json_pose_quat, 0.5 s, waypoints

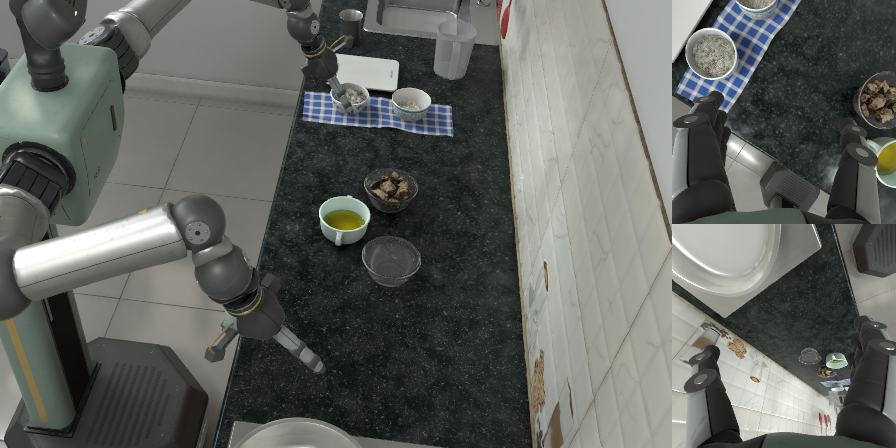R 552 -422 340, 28 24 -93, -85 52 -12, 126, tips 0 -85 139, 23 83 142, 0 83 141, -23 83 141. L 560 497 193, 37 20 -91, 50 -86 1, 126, tips 0 76 145, 23 -74 146, 0 -74 146, -23 -74 147. Camera 668 -1176 1345, -3 72 -69, 99 11 6
{"right": {"position": [0.552, -0.422, 0.340], "rotation": [0.182, -0.490, 0.852, 0.034], "gripper": 0.126, "thumb": [0.000, -0.085, 0.139], "index": [0.023, 0.083, 0.142], "middle": [0.000, 0.083, 0.141], "ring": [-0.023, 0.083, 0.141]}, "left": {"position": [0.560, 0.497, 0.193], "rotation": [0.051, -0.942, -0.255, -0.212], "gripper": 0.126, "thumb": [0.000, 0.076, 0.145], "index": [0.023, -0.074, 0.146], "middle": [0.000, -0.074, 0.146], "ring": [-0.023, -0.074, 0.147]}}

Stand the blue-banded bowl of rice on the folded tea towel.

{"done": true}
